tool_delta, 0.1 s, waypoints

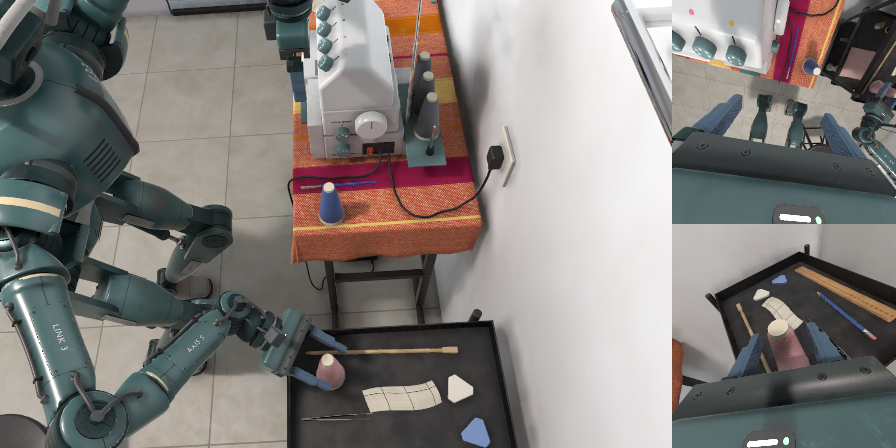R -49 971 252, 84 42 -34, -38 0 -92, 62. L -91 666 683, 0 100 0, 4 0 -100, 110. Camera 1007, -4 87 49, 100 4 0

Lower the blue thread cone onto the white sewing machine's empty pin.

R519499483500500500500 L500500500
